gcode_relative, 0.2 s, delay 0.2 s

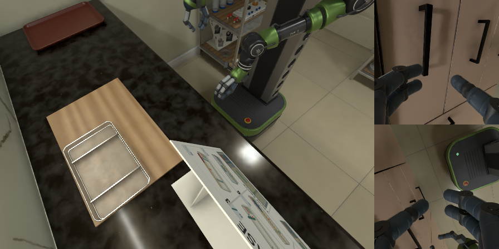R 381 -153 290, -7 2 -100, -96 26 8, 19, tips 0 -19 145, 12 18 147, -12 18 146. L 458 108 120, 82 0 -57, -57 1 -82, 37, tips 0 28 146, 12 -27 147, -12 -26 147. Base. Camera 869 455 773, -26 -43 -86, -79 61 -6

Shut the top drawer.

M2
